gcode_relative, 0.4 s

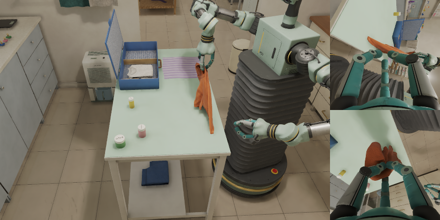R 452 -43 1094, 0 0 -100, -26 96 0, 4, tips 0 -5 147, 9 6 148, -12 7 149. L 424 320 983, 50 -78 -37, 60 0 80, 16, tips 0 16 147, 14 -8 147, -13 -8 146. Base. Camera 1008 1060 1855, -22 -72 -66, -96 30 -1

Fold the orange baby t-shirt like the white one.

T1 G91 G1 X18.8 Y-8.9 Z-10.0 A-0.3 B-1.1 C0.0 S14.5
T2 G91 G1 X0.0 Y0.0 Z0.0 A0.0 B0.0 C0.0 S15.3
